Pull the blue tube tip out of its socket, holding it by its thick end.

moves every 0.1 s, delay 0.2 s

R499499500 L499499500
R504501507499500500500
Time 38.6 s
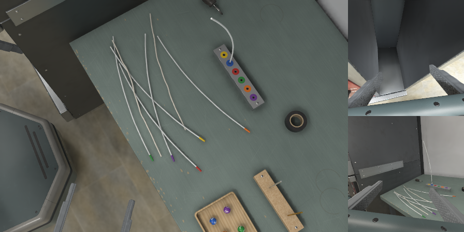C575 R458760277523507597593527476128e369794200 L371839412568573506541468415128e246784439

R513504518498501500500
R523508531496502500500
R530512541495502501494
R534514546494503501500 L500500500
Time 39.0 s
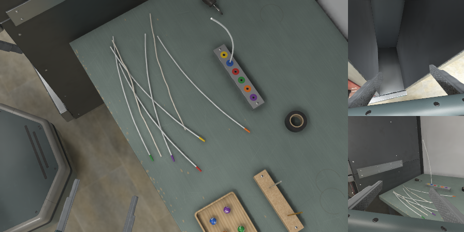C575 R461761281523509597593527475128e371794200 L370838412568573506541468415128e245784439

R536515549493503501494
R537515549492504500500
R537515550492504500492e546494517
R537516550492504501500e546496523
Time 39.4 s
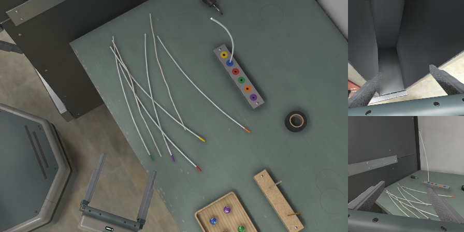C575 R476767299526517595592526470116e389791203 L371839412568573506541468415128e246785439

R537516550492504501490
R537517549492504501500
R537517549492504501489
R537517549491504501500
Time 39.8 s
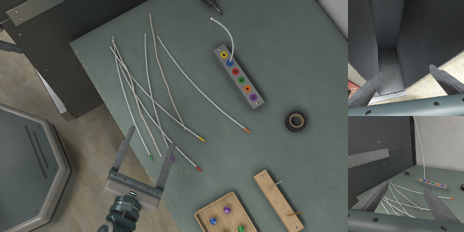C575 R489773317530526592590524464098e405790212 L371839412568573506541468415128e246784439

R537517549491504501487e541500546
R537518548490504501500e538500550
R537519548490505501485
R537520548489505501500
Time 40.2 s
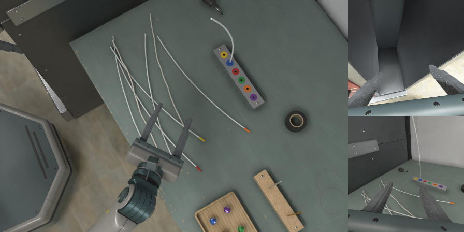C575 R503779334533536587588521458074e420790228 L371839412568573506541468415128e245785439

R536521548489505501485
R536522547488505501500
R536523546487506501487
R536524546486506501500
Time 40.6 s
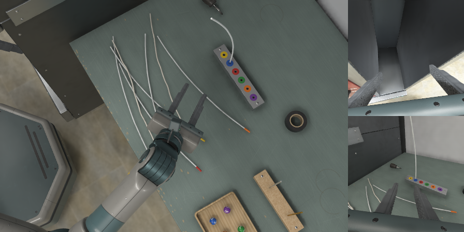C575 R515786349536546581586517452044e429788242 L371839413568573506541468415128e245784439

R536526544485507501495
R533527540484507502500
R529527535484507502500
R523524527485507501500
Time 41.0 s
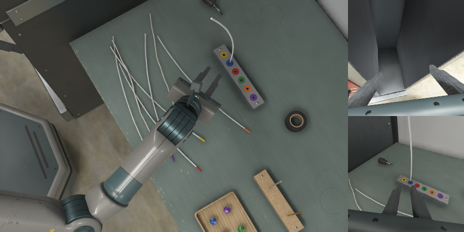C575 R530797367540561568582509443026e442780267 L371839413568573506541468415128e245784438

R517521519487506501500
R510514510490504501500
hold
hold
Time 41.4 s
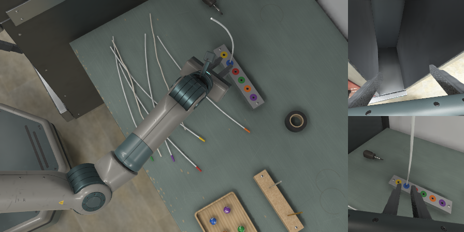C575 R537805375543572554578501437026e446773282 L371839413568573506541468415128e245784438

hold
R500499500
R500499500
hold
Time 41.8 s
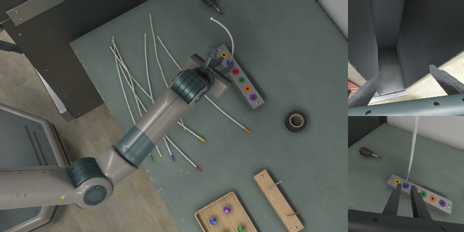C575 R537805375543573552577500436026e447773284 L370839413568573506541468415128e245784439

R501501501
R503505504
R506509507
R508512509
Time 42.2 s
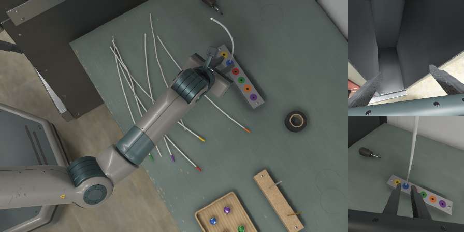C575 R538806376543573553577500436026e447772285 L371839413568573506541468415128e245784439

R509512509
R507512509
R506510507500501499500
R505507506
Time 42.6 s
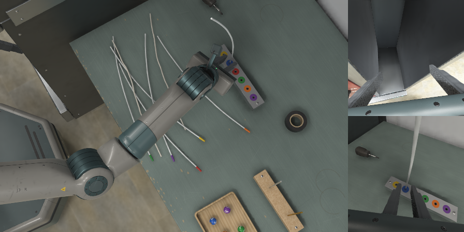C575 R541811380543573553577500436026e447770290 L371839413568573506541468415128e245784439

R503505504
R502503502
hold
hold
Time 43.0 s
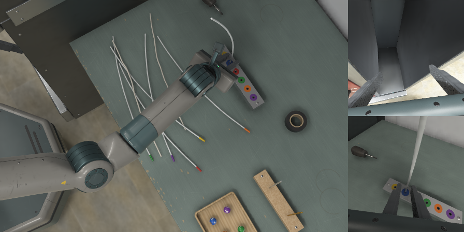C575 R543813382544573552577500436026e447769293 L371839413568573506541468415128e245784439

hold
R500499499500500500492
hold
hold
R499499499500500500492
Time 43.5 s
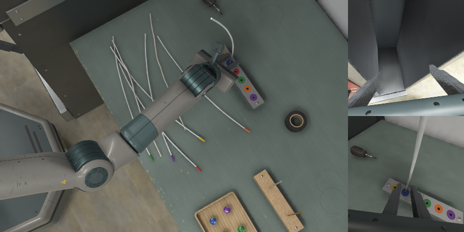C575 R543814382544573552577500436024e447769293 L371839413568573506541468415128e245784439

hold
R499499499500500500496
hold
R500499499500500500497
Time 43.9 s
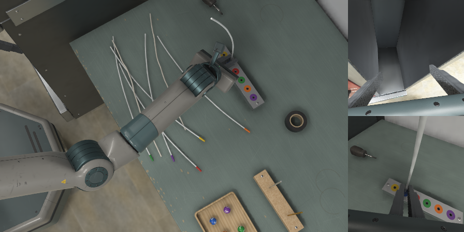C575 R543814382544573552577500436005e447769294 L371839413568573506541468415128e245784439

hold
hold
hold
R499497499
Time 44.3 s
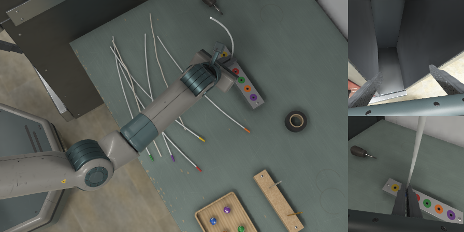C575 R543814382544573552577500436004e447769294 L370839413568573506541468415128e245784439

R499495499
R499493499
R499490499
R499486499
R499483499
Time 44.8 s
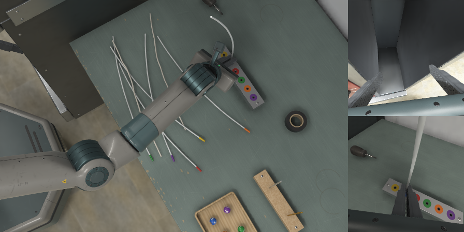C575 R543813382543574552577500436004e447769294 L371839413568573506541468415128e245784439

R499482499e501497502
R500485499
R500485499
R500485499
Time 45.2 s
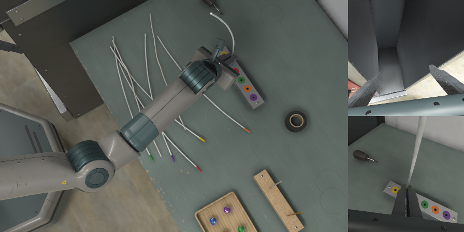C575 R543807382544573552577500436004e448768293 L370839413568573506541468415128e245784439

R499490498
hold
hold
hold
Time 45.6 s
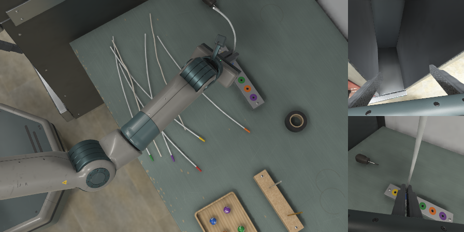C575 R543804382544573552577500436004e449766293 L371839413568573506541468415128e245784439

R499499499
hold
R498498498
R498498498
hold
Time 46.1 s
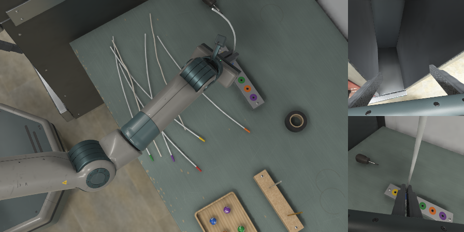C575 R543804382544573552577500436004e449767293 L371839413568573506541468415128e245784439

hold
R499498498500499500500
R499496494496496500500
R499495490491493499500
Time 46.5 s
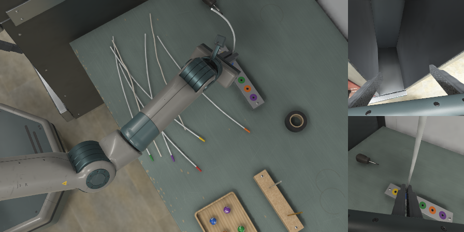C575 R543804382544573552577500436004e449767293 L371839413568573506541468415128e245784439

R499493485486490499500
R499493481483488499500
R499493478482487499500
R499494477481486499500
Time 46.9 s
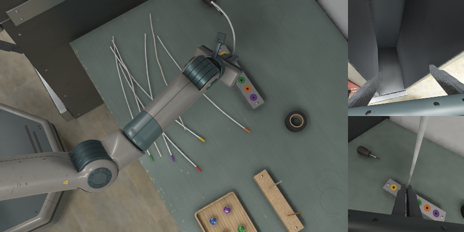C575 R542802377539580545583490446004e451761293 L371839413568573506541468415128e245784439

R499495475481486498500
R499496474481487498500
R499497473481487498500
R499497472481487499500
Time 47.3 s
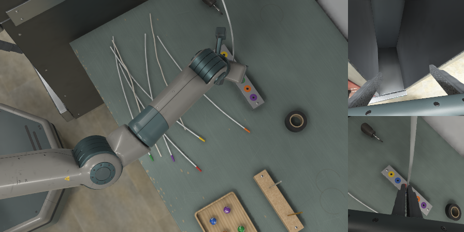C575 R542801369534588532591478464004e455753293 L371839413568573506541468415128e245784439

R498498472481487499500
R498499472482487499500
R498501471482486499500
R499501471482486498500
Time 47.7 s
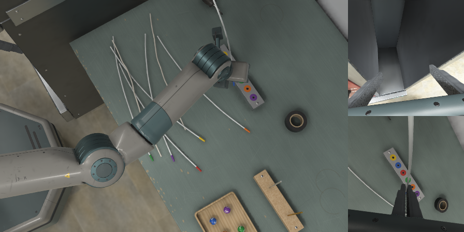C575 R542800360532593516594470486004e456748293 L371839413568573506541468415128e245784439

R499502471481487498500
R498503472481487498500
R498504471481487499500
R499504472481487499500e499500500
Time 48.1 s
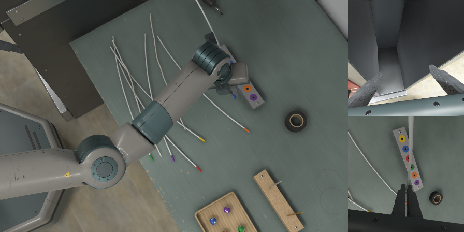C575 R542801350533595500594468509004e457745292 L371839413568573506541468415128e245784439

R499506472482487499500e499503499
R499507473482487498500
R499508473482486498500
R498509473481486498500
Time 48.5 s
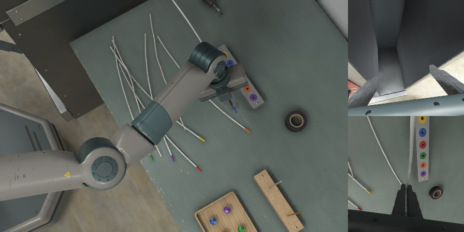C575 R542803341535593486591470529004e458746291 L371839413568573506541468415128e245785439

R498511474481487499500e501498494
R498512475481487499500
R499513476482487499500
R499514477482487499500e500500493
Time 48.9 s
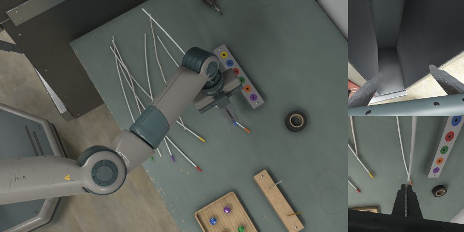C575 R541808331541586470583479552004e458747287 L371839413568573506541468415128e245784439

R499516479483488499500e499501494
R499517482484488498500
R499517485486490499500
R499515488488491499500e498505501
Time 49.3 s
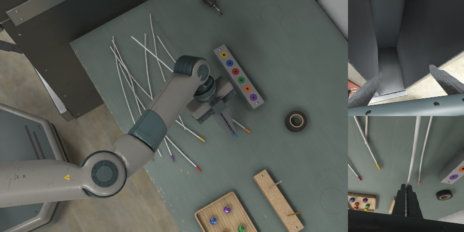C575 R541814324548577459573491568004e458748284 L371839413568573506541468415128e245784439

R499512492491494499500e499501504
R499509495494495499500e500499503
R499505497
hold
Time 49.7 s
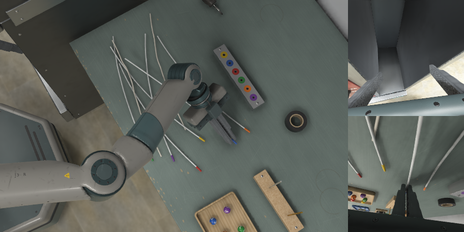C575 R541818321553572454567499575004e457749284 L371839413568573506541468415128e245784439

hold
hold
hold
R499499499499500500522
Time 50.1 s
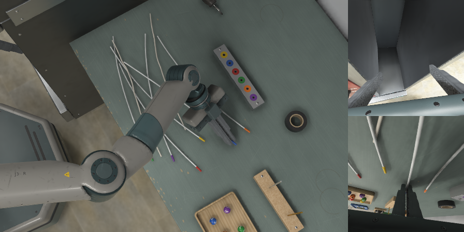C575 R541819320554571454565500576004e458749284 L371839413568573506541468415128e245784439

hold
hold
hold
hold
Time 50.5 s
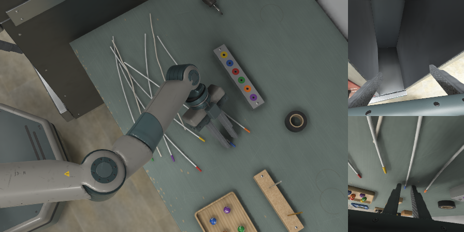C575 R541819320553570453565501576026e457749285 L371839413568573506541468415128e245784439

R499493500502500502500
R497484501505500505512
R494471504507500507500
R490462506509500510530
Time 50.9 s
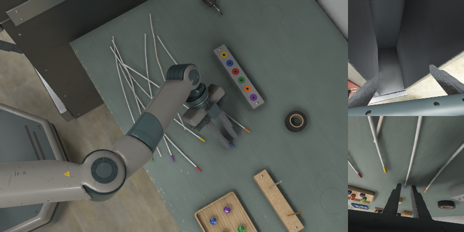C575 R541817321552573455565500576026e458747283 L371839413568573506541468415128e245784439

R487456510509500510500
R486455510508500510504
R486460511506500508500
R487466509505500507500
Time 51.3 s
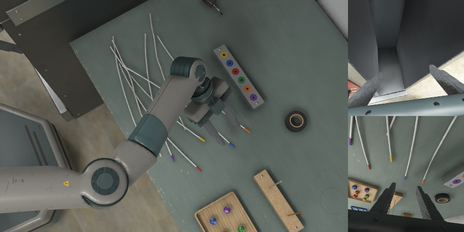C575 R537803324543582463565500576060e461738278 L371839413568573506541468415128e245784439

R491477506
R495488502
hold
hold
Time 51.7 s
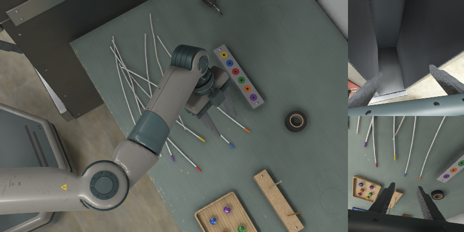C575 R534794326538586467565500576060e462734277 L371839413568573506541468415128e245784439

hold
hold
hold
hold
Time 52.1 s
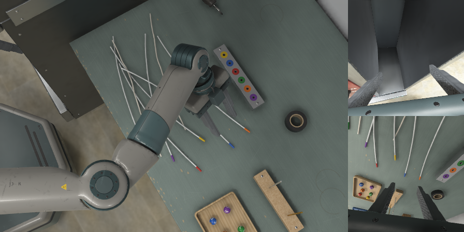C575 R534794327538586467565500576060e462733277 L371839413568573506541468415128e245784439

hold
hold
hold
hold
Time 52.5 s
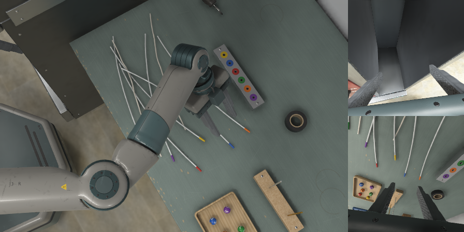C575 R534794327538586467565500576060e462733277 L371839413568573506541468415128e245784439

hold
hold
hold
hold
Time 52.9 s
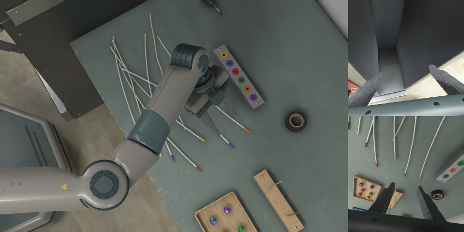C575 R534794327538586467565500576060e462733277 L371839413568573506541468415128e245784439

hold
hold
hold
hold
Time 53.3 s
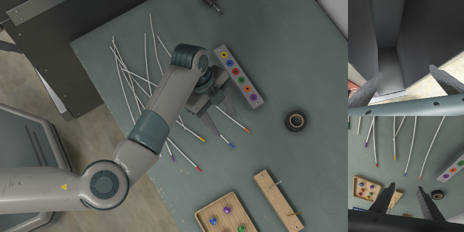C575 R534794327538586467565500576060e462733277 L371839413568573506541468415128e245784439

hold
hold
hold
hold
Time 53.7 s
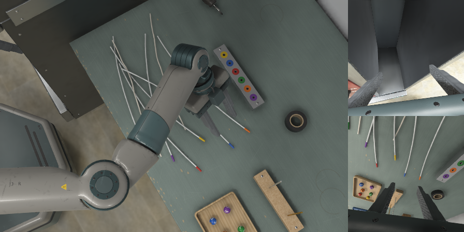C575 R534794327538586467565500576060e462733277 L371839413568573506541468415128e245784439

hold
hold
hold
hold
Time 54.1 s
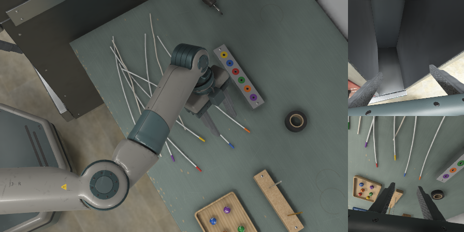C575 R534794327538586467565500576060e462733277 L371839413568573506541468415128e245784439

done
